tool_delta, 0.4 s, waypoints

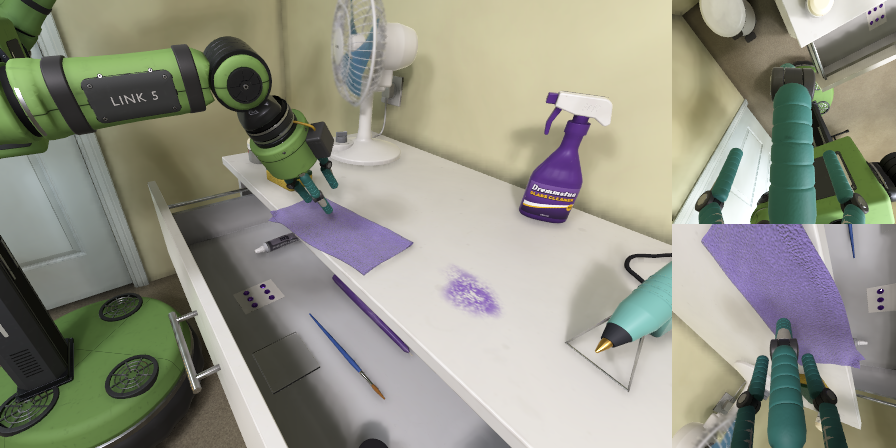R -18 239 482, 40 83 39, -59 56 -58, 44. L -350 -46 890, 0 100 0, 56 0 -83, 102. Camera 515, 1 52 85, 100 -3 0

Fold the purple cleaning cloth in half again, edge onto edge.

R524504555500500500500 L500500500500500500500
